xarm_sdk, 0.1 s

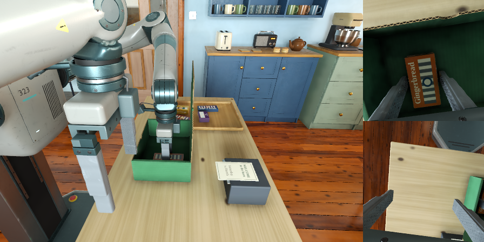R 491 -311 236, 0 0 -100, 0 100 0, 128. L 539 -22 21, 1 0 -100, -1 100 0, 68. Base. Camera 615 -571 497, -4 87 -50, 100 5 1
right.set_servo_cartesian([490.9, -310.8, 235.7, 180.0, -0.1, 180.0])
right.set_gripper_position(850)
left.set_servo_cartesian([539.1, -21.7, 21.0, -180.0, 0.3, -179.4])
left.set_gripper_position(455)
base.move(0.0, 0.0, 0.0)

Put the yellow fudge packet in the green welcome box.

right.set_servo_cartesian([490.8, -310.7, 235.7, 180.1, 0.0, 180.0])
left.set_servo_cartesian([539.0, -22.4, 29.1, -180.0, 0.2, -179.4])
